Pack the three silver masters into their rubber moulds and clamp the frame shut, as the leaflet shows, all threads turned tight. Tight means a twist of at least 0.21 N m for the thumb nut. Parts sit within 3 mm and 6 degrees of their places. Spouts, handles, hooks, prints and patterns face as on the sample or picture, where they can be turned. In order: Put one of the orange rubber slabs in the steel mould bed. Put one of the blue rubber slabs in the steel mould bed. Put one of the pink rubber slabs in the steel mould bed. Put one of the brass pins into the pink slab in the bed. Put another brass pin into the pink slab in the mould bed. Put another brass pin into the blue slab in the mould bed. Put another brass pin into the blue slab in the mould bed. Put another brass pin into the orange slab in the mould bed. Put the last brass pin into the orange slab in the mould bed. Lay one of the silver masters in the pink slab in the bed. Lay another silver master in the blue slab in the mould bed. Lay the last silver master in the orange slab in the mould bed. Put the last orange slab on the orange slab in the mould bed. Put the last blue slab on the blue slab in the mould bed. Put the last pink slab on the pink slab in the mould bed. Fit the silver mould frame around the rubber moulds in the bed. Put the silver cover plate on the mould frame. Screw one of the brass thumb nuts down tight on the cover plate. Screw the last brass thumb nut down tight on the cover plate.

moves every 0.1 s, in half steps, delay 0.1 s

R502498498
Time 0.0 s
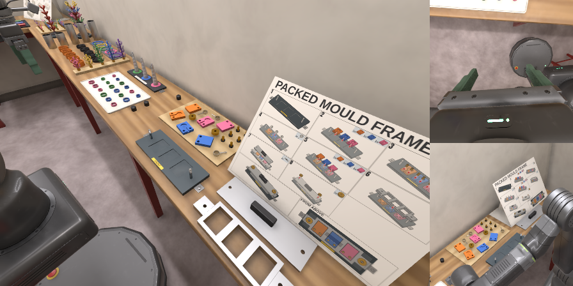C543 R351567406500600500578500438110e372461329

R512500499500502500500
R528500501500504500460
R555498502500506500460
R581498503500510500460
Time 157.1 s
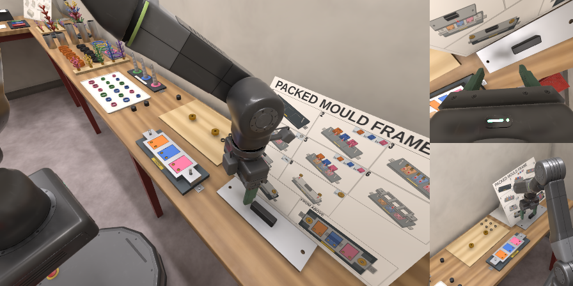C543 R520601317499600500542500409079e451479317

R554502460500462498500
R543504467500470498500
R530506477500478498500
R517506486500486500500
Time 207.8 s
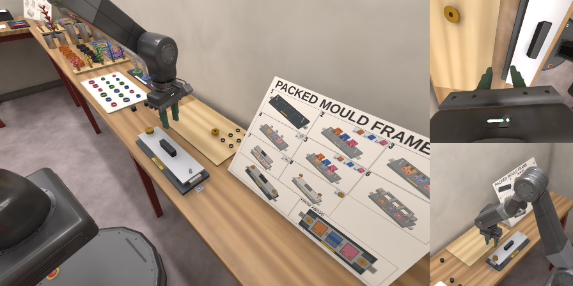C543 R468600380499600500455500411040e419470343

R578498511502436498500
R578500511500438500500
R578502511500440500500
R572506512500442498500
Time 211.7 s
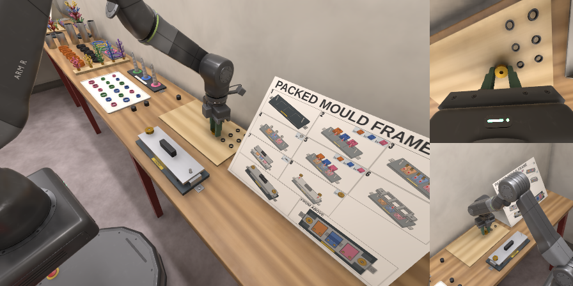C543 R503614386500600500547500412027e445491354

R492436479500484500500
R483434458500466500500
R477444436500448500500
R473462425500438500500
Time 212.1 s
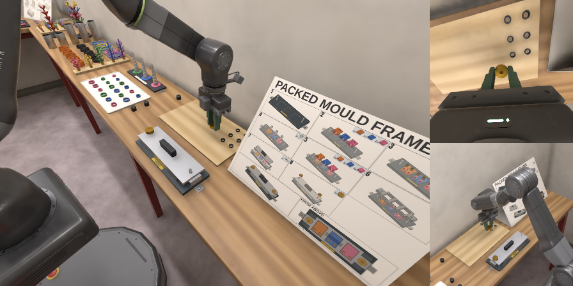C543 R501602379500600500563500423027e440483348

R473476419500434500500
R471488419500432500500
R468494417498430500500
R470496417498430500500
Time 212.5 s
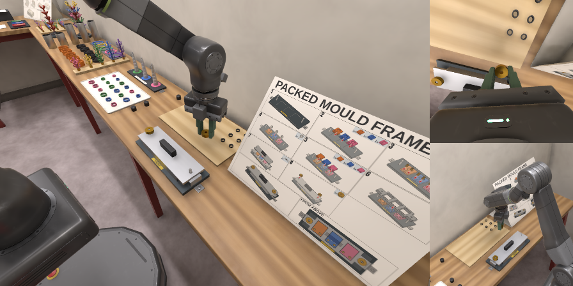C543 R495598361500600501593500463027e435474337

R471498419500432500500
R473500425500438500500
R474502432500444498500
R478504444500452498500
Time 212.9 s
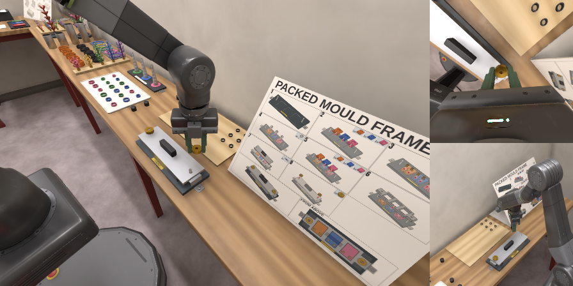C543 R489598344500600501599500511027e431470328

R483506458498464500500
R489508471498476500500
R494508481500484500500
R495510489500490500500
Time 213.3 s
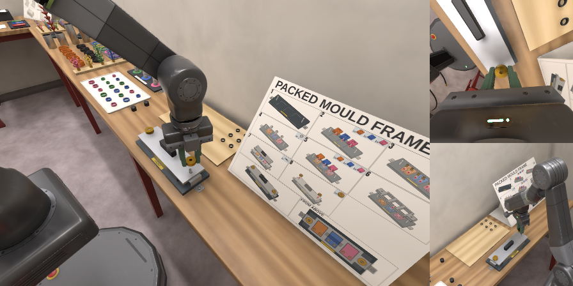C543 R486600336500600500594500535027e430468324

R495514494500494500500
R498510498
R498504498
hold
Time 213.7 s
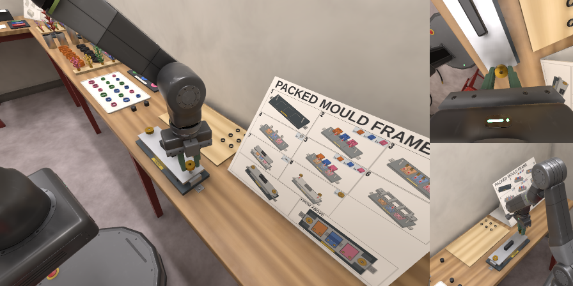C543 R486602335500600500592500539027e432469324

hold
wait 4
R498508500
R498514500
R500516500
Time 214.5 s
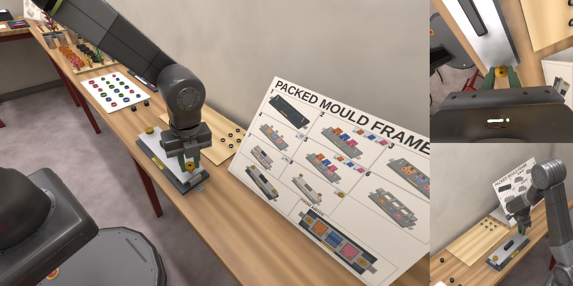C543 R485604335500600500592500539027e433469324

R500514500
R498508498
hold
hold
R500500498500544500500
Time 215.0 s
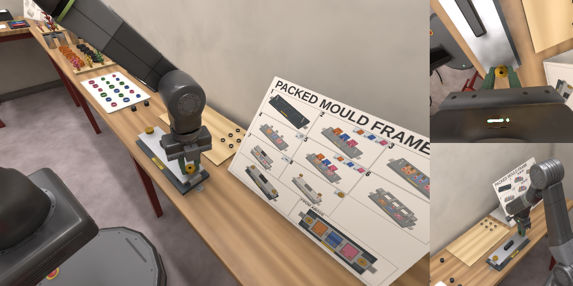C543 R486606335500600500592500539027e435471325

R500500498500588500500
R498500498500604500500
R498500500500606500500
R498500500500606500500
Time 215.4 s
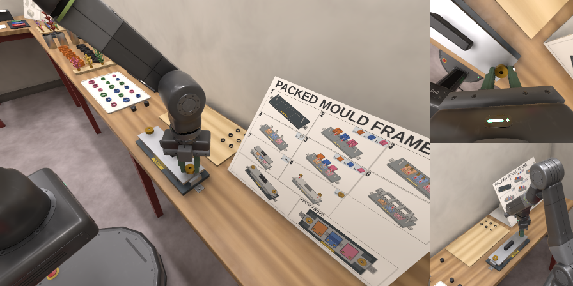C543 R486606335500600500599500488027e435470325

R500500498500606500500
R500500498500606500500
R500500498500604500500
R500500498500604500500
